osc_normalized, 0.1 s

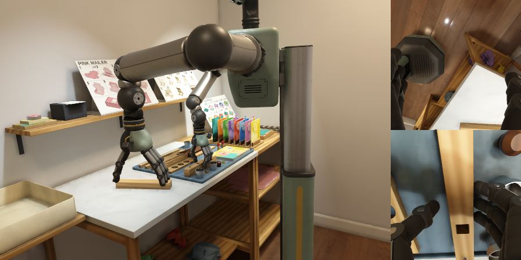R 330 -288 49, 1 0 -100, -91 40 -1, 42, tips 0 -31 145, 23 30 147, 0 29 147, -23 30 147. L 371 441 238, -1 0 -100, 100 0 -1, 126, tips 0 76 145, 23 -74 147, 0 -74 147, -23 -74 147. Base. Camera 33 1255 560, 20 -96 -21, -98 -19 -6

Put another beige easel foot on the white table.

[0.000, 0.000, 0.000, 0.000, 0.000, 0.000, 0.44, 0.000, 0.016, 0.000, 0.000, -0.014, 0.000, 0.000, -0.017, 0.000, 0.000, -0.018, 0.000, 0.000, 0.000, 0.000, 0.000, 0.000, 0.000, -1.00, 0.000, 0.000, 0.000, 0.000, 0.000, 0.000, 0.000, 0.000, 0.000, 0.000, 0.000, 0.000, 0.000, 0.000, 0.000]
